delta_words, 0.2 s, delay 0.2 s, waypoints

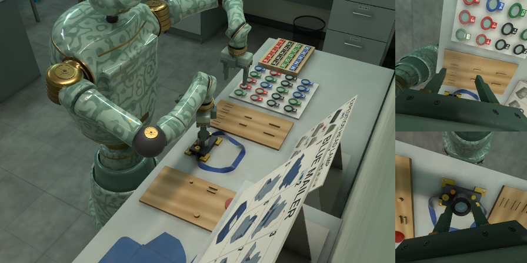R 6 974 1047, 0 100 0, 3 0 100, 43. L 131 897 1264, 0 100 0, 86 0 -50, 68. Base. Camera 1049, -1 68 73, 100 2 0

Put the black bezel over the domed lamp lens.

R right 0 cw 28 close 9 L near 1 tipaway 0 B500500499
